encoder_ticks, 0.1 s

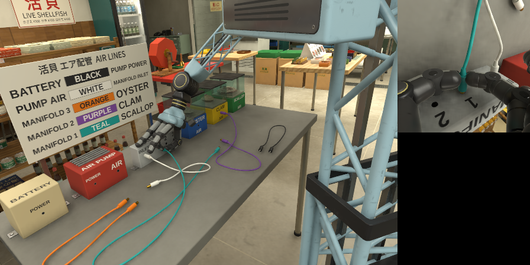R joints 15 95 46 92 -48 27 -84, 561 356 43, -28 49 -82, -48 67 57, 5, tips 0 -16 156, 30 95 176, 0 12 160, -30 105 173. Torso joints 841. Base. Camera -368 440 517, 89 -22 -41, -28 -96 -8
2223,3124,2576,3091,1503,2358,1087,5,0,-16,156,30,95,176,0,12,160,-30,105,173,841,0,0,2048

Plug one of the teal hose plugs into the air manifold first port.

2221,3127,2579,3083,1505,2363,1085,0,0,3,145,30,95,176,0,-19,137,-30,108,170,841,0,0,2048
